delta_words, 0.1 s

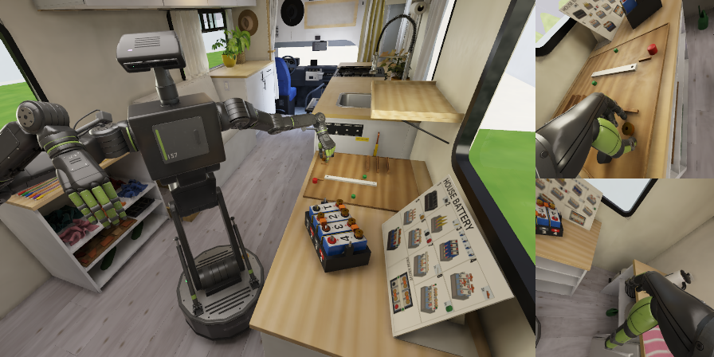R -390 343 429, -1 100 -1, 75 0 -66, 96, tips 15 -12 123, 21 106 124, 4 106 125, -13 107 122, -28 104 102. L 276 701 1211, 0 100 0, -38 0 92, 23, tips 15 -21 124, 15 -73 125, 7 -43 74, -10 -40 66, -21 -39 59. Base. Camera 726, -4 56 83, 100 7 0

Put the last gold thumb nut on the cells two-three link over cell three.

R right 0 tipaway 0t500500500 L right 0 close 8t500494500i500505500m500500500r500500500l500500500 B500500500
